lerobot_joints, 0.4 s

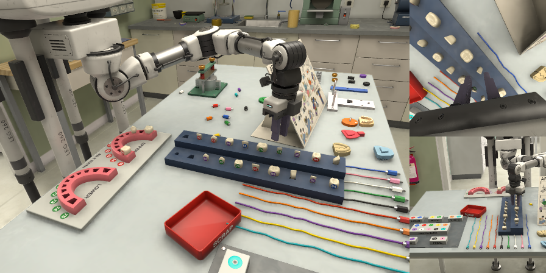R joints -52 102 87 93 -102 -93 -13, 775 41 119, -1 1 -100, 49 87 0, 28. Torso joints 621. Base. Camera 846 -663 531, -34 79 -52, 93 37 -5
{"j1.pos": -51.6, "j2.pos": 102.2, "j3.pos": 86.9, "j4.pos": 92.9, "j5.pos": -102.4, "j6.pos": -93.0, "j7.pos": -12.8, "grip.pos": 25, "t1.pos": 621.2, "forward.pos": 0.0, "left.pos": 0.0, "turn_left.pos": 0.0}

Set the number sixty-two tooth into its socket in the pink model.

{"j1.pos": -41.1, "j2.pos": 100.4, "j3.pos": 88.4, "j4.pos": 73.1, "j5.pos": -99.5, "j6.pos": -95.3, "j7.pos": 14.7, "grip.pos": 25, "t1.pos": 621.1, "forward.pos": 0.0, "left.pos": 0.0, "turn_left.pos": 0.0}
